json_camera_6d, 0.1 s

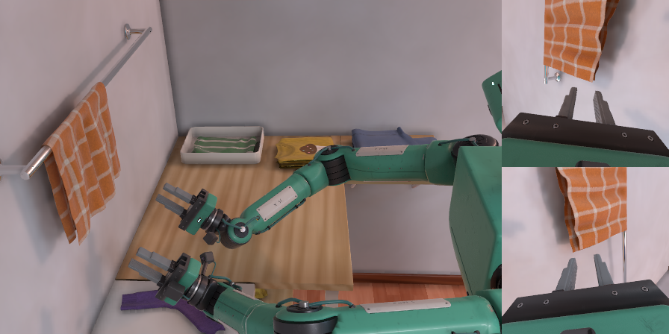R -215 67 1355, -84 -50 -19, 53 -70 -48, 31. L -238 195 1149, -84 -50 -20, -53 69 49, 30. Base. Camera 1807, -6 -86 -51
{"right": {"position": [-0.215, 0.067, 1.355], "rotation": [-0.109, 0.510, -0.853, 0.527, -0.698, -0.485], "gripper": 0.031}, "left": {"position": [-0.238, 0.195, 1.149], "rotation": [0.104, -0.523, 0.846, -0.528, 0.692, 0.492], "gripper": 0.030}, "base": [0.000, 0.000, 0.000]}

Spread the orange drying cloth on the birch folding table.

{"right": {"position": [-0.243, 0.061, 1.353], "rotation": [-0.109, 0.509, -0.854, 0.593, -0.656, -0.467], "gripper": 0.031}, "left": {"position": [-0.267, 0.192, 1.151], "rotation": [0.103, -0.524, 0.845, -0.591, 0.651, 0.476], "gripper": 0.030}, "base": [0.000, 0.000, 0.000]}
